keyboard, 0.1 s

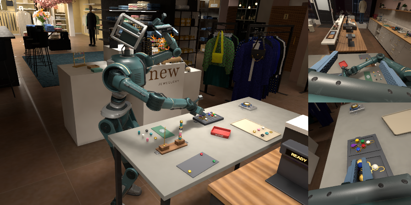R 364 646 1452, 68 55 48, 57 1 -82, 13. L 102 132 1568, 38 29 -88, -92 13 -36, 110. Base. Camera 697, 1 37 93, 100 -3 0

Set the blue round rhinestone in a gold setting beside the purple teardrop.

R> d3 f2 w3 x2
